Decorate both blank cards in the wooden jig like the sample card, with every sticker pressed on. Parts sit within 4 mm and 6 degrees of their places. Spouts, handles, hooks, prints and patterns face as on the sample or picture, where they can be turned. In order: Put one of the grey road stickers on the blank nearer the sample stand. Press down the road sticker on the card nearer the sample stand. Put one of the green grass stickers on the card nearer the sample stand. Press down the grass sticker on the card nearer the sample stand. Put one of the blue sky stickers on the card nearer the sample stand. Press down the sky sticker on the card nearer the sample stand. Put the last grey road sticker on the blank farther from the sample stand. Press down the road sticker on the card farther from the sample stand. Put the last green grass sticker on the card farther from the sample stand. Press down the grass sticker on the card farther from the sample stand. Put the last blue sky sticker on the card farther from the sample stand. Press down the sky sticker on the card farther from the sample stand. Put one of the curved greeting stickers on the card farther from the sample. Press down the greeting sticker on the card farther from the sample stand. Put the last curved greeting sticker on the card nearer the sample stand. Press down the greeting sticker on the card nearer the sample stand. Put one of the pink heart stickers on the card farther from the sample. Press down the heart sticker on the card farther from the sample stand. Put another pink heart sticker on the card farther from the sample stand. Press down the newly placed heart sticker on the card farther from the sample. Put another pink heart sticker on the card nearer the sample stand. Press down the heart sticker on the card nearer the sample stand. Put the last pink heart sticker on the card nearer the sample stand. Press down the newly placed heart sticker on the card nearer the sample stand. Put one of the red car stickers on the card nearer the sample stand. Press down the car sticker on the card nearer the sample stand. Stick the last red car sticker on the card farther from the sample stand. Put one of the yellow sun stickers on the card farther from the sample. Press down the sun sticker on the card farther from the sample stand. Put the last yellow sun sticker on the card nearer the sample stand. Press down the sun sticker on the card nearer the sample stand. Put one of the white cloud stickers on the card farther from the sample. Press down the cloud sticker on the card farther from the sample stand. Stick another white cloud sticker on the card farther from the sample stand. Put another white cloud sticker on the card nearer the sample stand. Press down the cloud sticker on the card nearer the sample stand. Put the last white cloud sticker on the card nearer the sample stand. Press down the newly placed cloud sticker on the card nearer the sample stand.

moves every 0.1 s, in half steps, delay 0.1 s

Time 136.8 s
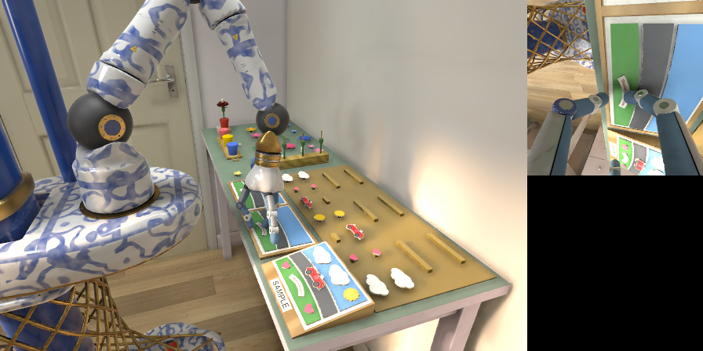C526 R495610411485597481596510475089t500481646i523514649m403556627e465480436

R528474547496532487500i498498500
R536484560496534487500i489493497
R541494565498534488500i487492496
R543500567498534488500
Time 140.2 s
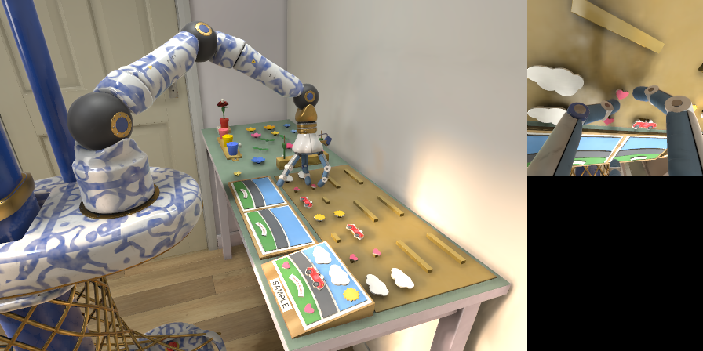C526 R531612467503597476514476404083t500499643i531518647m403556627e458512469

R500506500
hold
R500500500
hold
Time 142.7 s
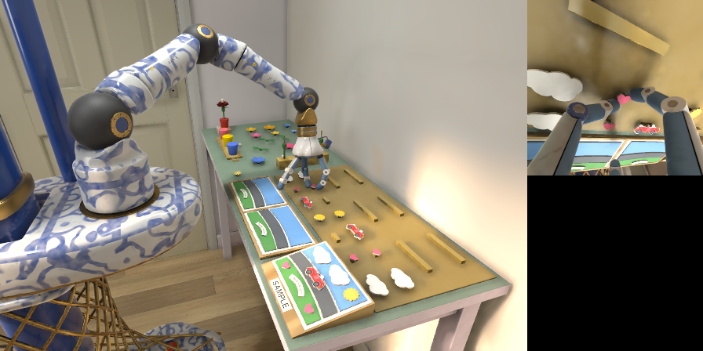C526 R531614467503597476514476404081t500498643i527516647m403556627e459513469

Ri497498499
hold
Ri496497499
hold
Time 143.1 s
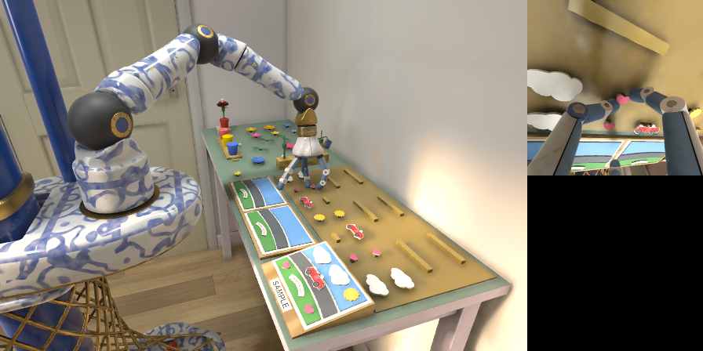C526 R531614467503597476514476404080t500498643i526515647m403556627e459513469

Rt500501500i497498499
Rt500502500
Rt500501500i499499500
Ri499500500
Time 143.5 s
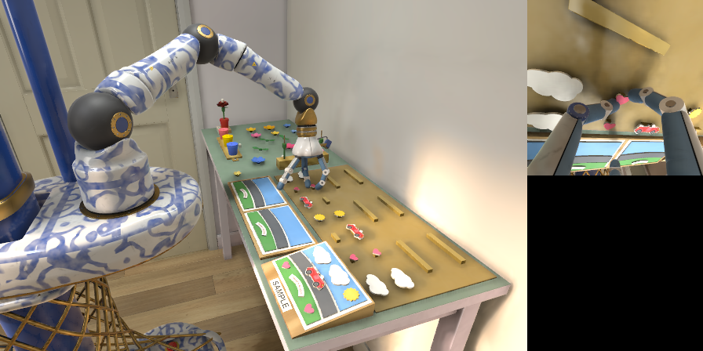C526 R531614467503597476514476404079t500498643i525514647m403556627e459513469

hold
hold
R500496500
R500492500
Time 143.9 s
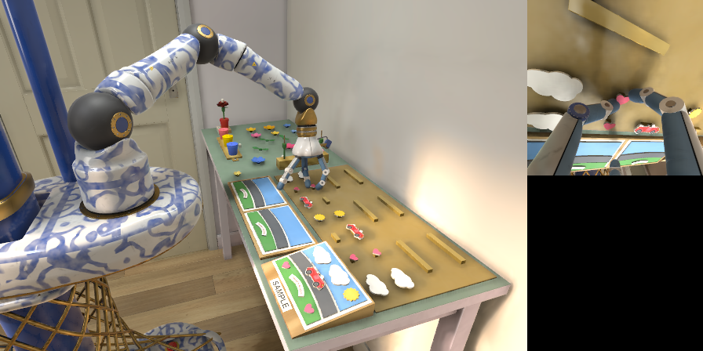C526 R531614467503597476514476404079t500498643i525515647m403556627e459513469

R500486500
R500482500
R500486500
R500494498498500502500
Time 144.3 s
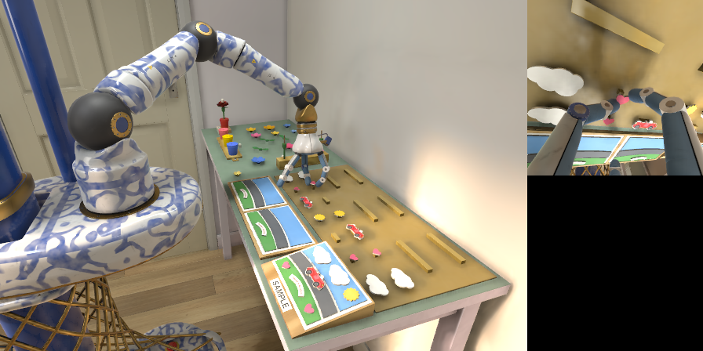C526 R531611467503597476514476404079t500498643i525515647m403556627e458512469

R500498498
R500498500500500500500
hold
R500500500
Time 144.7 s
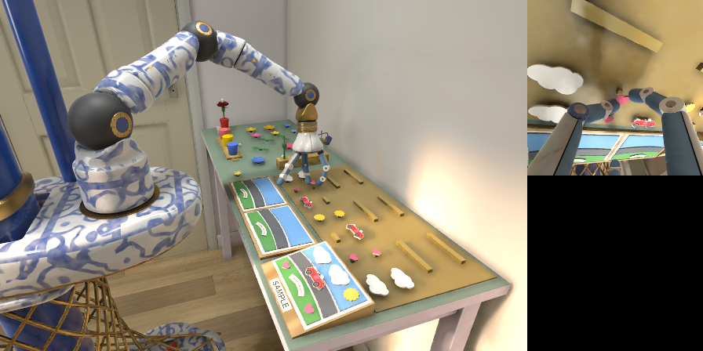C526 R531611467503597476514475404079t500498643i525515647m403556627e458512469

R498498500e495504505
R490486501
R473476502
R447476506500498500500
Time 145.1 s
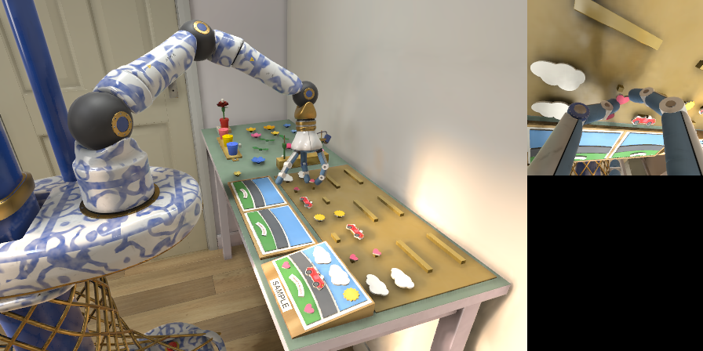C526 R529609467503597476514476404079t500498643i525515647m403556627e457511469

R422484509t500501500
R405490510
R402496510500498500500
R400498509
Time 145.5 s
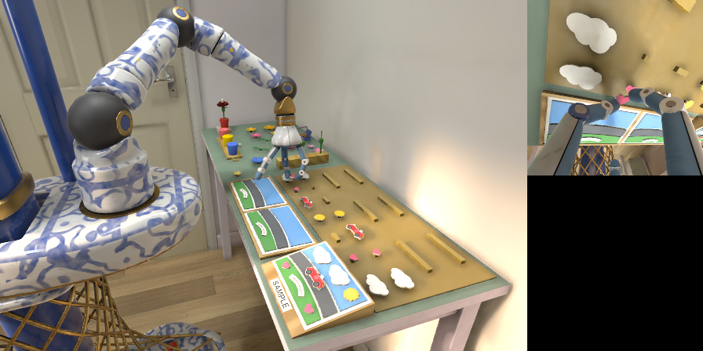C526 R513606469504597476515476404079t500499643i525515647m403556627e445503470

R400500509
R401500512
R401500512500498502500e426480493
R404502510
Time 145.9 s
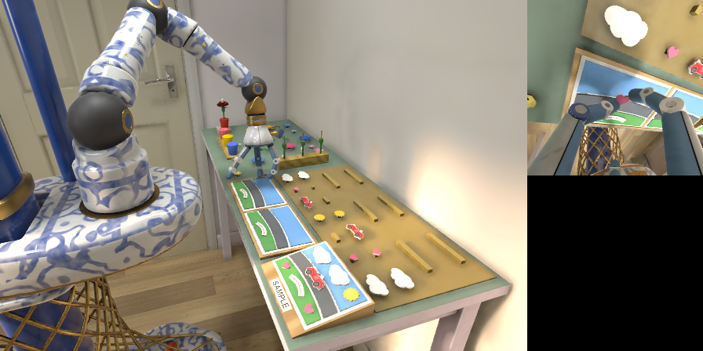C526 R492606471504597476516476404079t500499643i525515647m403556627e429496470

R408506509
R432516506500498502500
R459522504
R481516503
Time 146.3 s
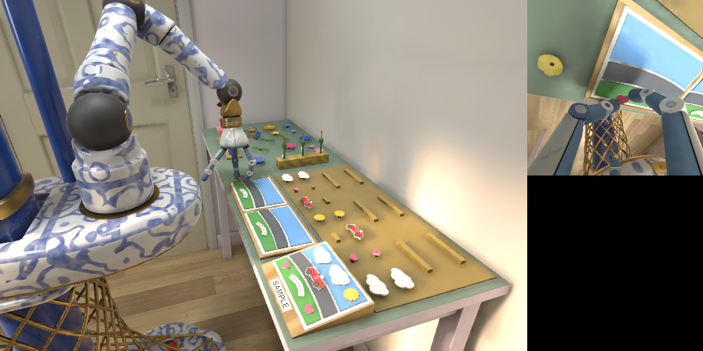C526 R475609473504597477518476404079t500499643i525515647m403556627e416493468

R494506501
R500500500500500500500
hold
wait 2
R498508498
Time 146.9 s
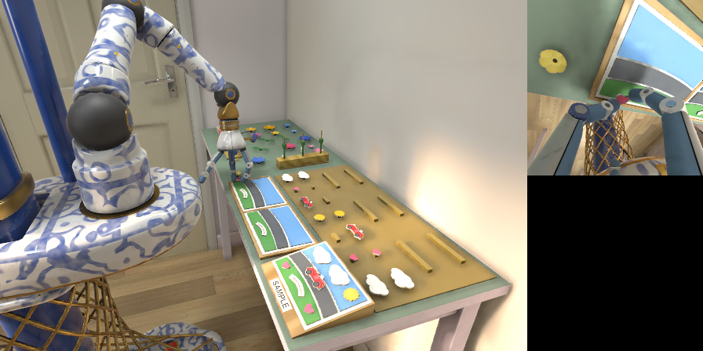C526 R474610473504597477518476405079t500499643i525515647m403556627e415493468

R498514498498500502500
R498514500
R500510500
R500506500
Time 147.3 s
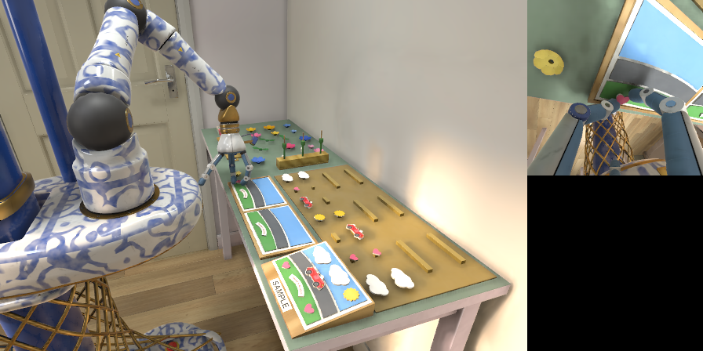C526 R473612473503597475518475405079t500499643i525515647m403556627e416495469

hold
hold
hold
Ri501500500
hold
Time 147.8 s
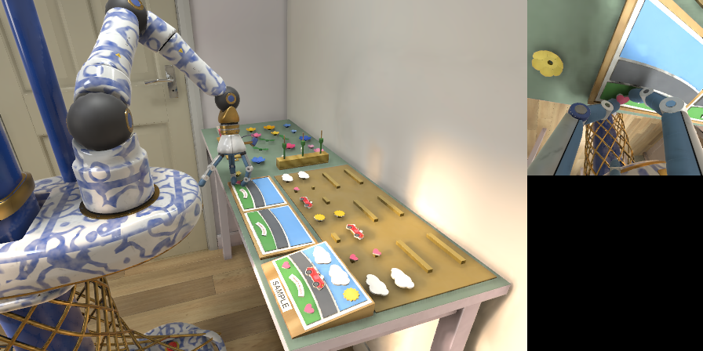C526 R473613473503597476518475405079t500499643i525515647m403556627e416496470

hold
Ri501501500
hold
hold
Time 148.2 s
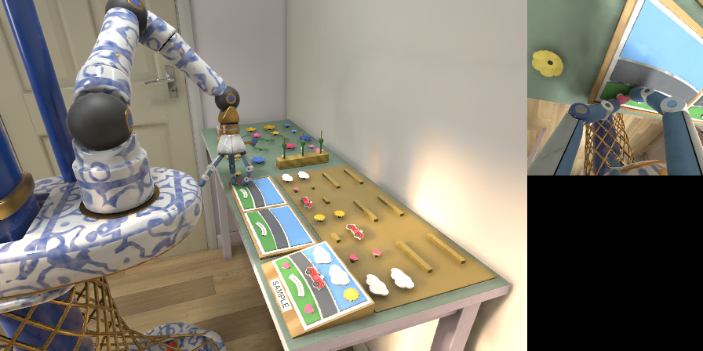C526 R473613473503597476518475405080t500499643i527516647m403556627e416496470

hold
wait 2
Ri503502499
R498498500
R493488503505500509500
